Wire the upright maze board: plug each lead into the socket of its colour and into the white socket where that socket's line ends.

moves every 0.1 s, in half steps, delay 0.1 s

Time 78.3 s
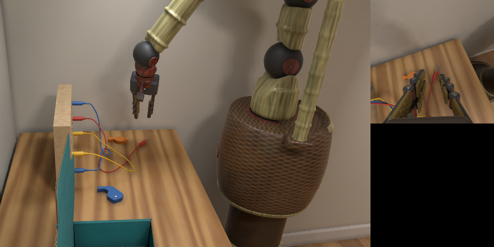C526 R477648563498591541600504494032e544503546

R509538516487540502500
R507540510487540502500
R505540506487540502500
R505538504487536499500
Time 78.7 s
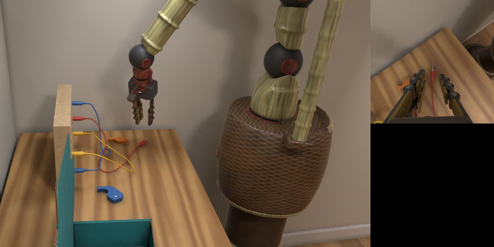C526 R479656565507595531594504467032e538507550

R504530502489530498500
R503518500492520499500
hold
hold
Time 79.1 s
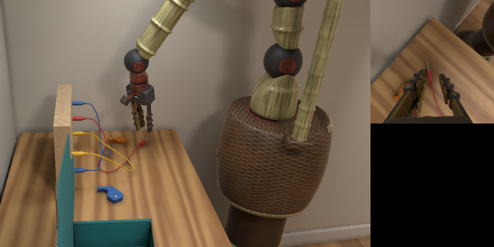C526 R479663566514597522585500447032e532512553

R504496502
hold
R502500503500496500500
R501504502500492500500
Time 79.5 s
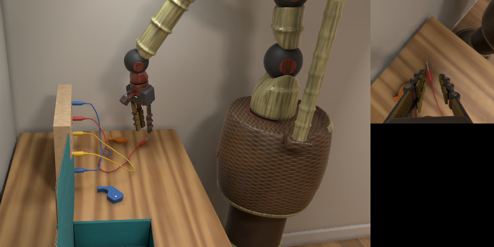C526 R479663566514597522584500446032e532511553

R502510499500484500500
R500516497500476500500
R500520497500468500500
R499522498500464500500
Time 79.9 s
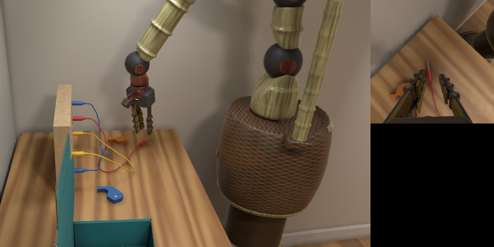C526 R479666565512597523589500455032e531513552

R499524498500464500500
R498524497500466500500
R499526498500472500500
R500524500500480500500
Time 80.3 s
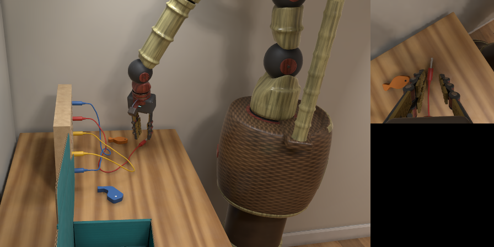C526 R479671565506597525598499478032e530515551

R501526502500488503500
R501524502
R501522502
R501514502500500500500
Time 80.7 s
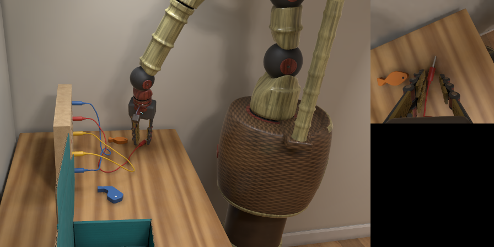C526 R478677564503597526599500489032e528519551

R501508502
hold
hold
R503502500500500500468
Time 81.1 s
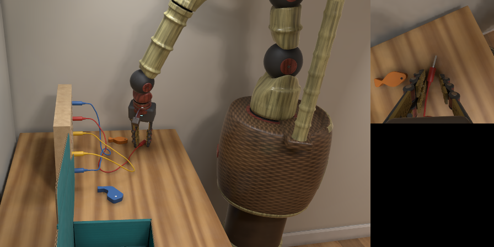C526 R478679564503597526599500489032e527520551

hold
hold
hold
hold
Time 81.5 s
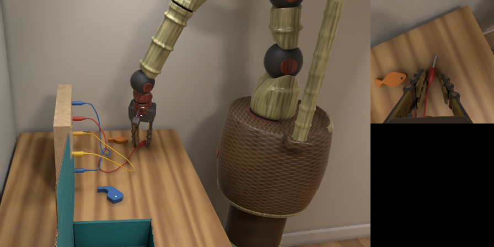C526 R478679564502597526599501488032e527520550

hold
hold
hold
hold
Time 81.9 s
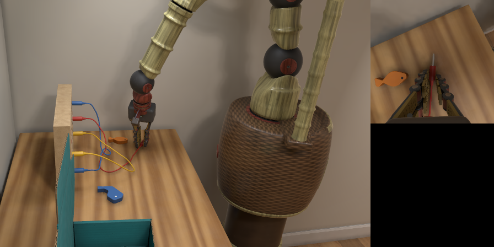C526 R478679564502597526599501488014e527520550

hold
R505488504
R505466504
R501446502494496499500
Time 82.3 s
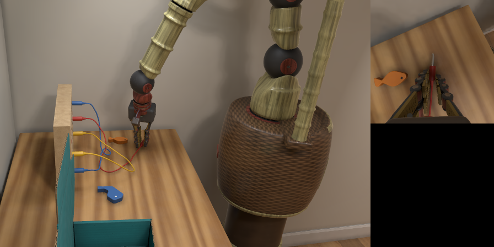C526 R478679564503597526599500489013e527520550

R502438499483484497500
R502440499476474498500
R499440496474470499500
R498442491474468499500
